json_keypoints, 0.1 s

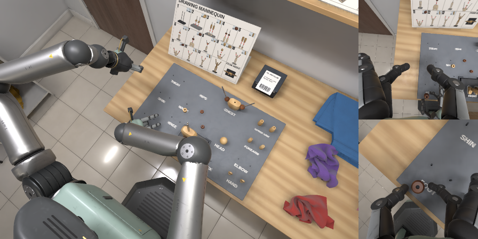R 416 265 39, 35 35 -87, 70 -71 -1, 42, tips 0 -30 145, 23 103 129, 0 29 147, -23 102 129. L 595 338 265, 50 0 -87, -1 -100 0, 36, tips 0 28 145, 23 -100 131, 0 -26 147, -23 -102 129. Base. Camera 304 -163 1049, 22 25 -94, 55 -83 -9
{"right": {"points": [373.9, 222.4, 142.4, 394.8, 287.0, 38.8, 438.0, 242.9, 38.4], "thumb": [0.0, -30.4, 144.7], "index": [23.0, 102.6, 128.8], "middle": [0.0, 29.0, 146.7], "ring": [-23.0, 102.4, 129.2]}, "left": {"points": [534.8, 338.6, 368.7, 594.5, 310.0, 264.7, 594.8, 366.4, 264.7], "thumb": [0.0, 28.0, 144.7], "index": [23.0, -100.1, 131.5], "middle": [0.0, -26.1, 146.5], "ring": [-23.0, -102.3, 129.3]}, "base": [0.0, 0.0, 0.000]}

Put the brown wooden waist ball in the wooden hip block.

{"right": {"points": [373.7, 222.0, 136.4, 394.6, 286.8, 32.9, 437.9, 242.6, 32.5], "thumb": [0.0, -31.0, 144.6], "middle": [0.0, 29.1, 146.7], "ring": [-23.0, 102.5, 128.8]}, "left": {"points": [535.0, 338.3, 368.8, 594.6, 309.8, 264.8, 595.0, 366.0, 264.8], "thumb": [0.0, 27.9, 144.6], "index": [23.0, -103.5, 128.1], "middle": [0.0, -25.9, 146.5], "ring": [-23.0, -102.3, 129.4]}, "base": [0.2, 0.0, 0.000]}
